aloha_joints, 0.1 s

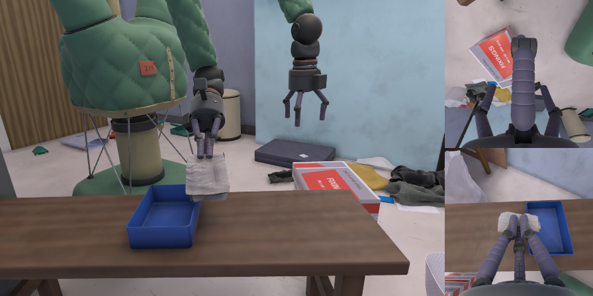R joints -1 65 38 75 -118 73 -44, 546 -226 476, 48 -69 -54, -56 -72 42, 7. L joints 2 69 11 68 -36 36 -23, 610 131 471, 0 0 -100, -78 -63 0, 102. Torso joints 19. Camera 897 -624 674, -58 75 -33, 80 60 -5
[0.042, 1.212, 0.192, 1.190, -0.625, 0.629, -0.404, 1.00, -0.016, 1.128, 0.663, 1.304, -2.065, 1.273, -0.765, 0.07, 0.019]

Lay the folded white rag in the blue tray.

[0.042, 1.211, 0.192, 1.190, -0.626, 0.628, -0.403, 1.00, 0.153, 1.031, 0.667, 1.370, -2.209, 1.214, -0.792, 0.00, 0.019]
